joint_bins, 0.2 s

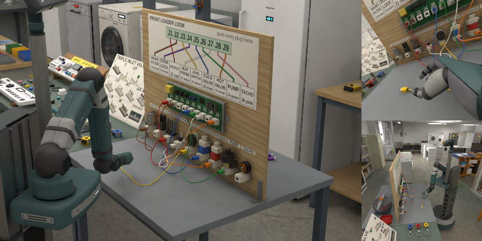R joints -89 50 125 -65 72, 32 577 67, -56 70 -44, 77 64 3, 18, tips 15 24 124, 16 70 125, 6 43 75. Torso joints 668. Base. Camera 927 -1402 995, -28 90 -33, 95 30 -1

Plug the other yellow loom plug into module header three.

127 134 124 126 128 47 128 128 128 128 128 128 128 128 128 128 128 128 128
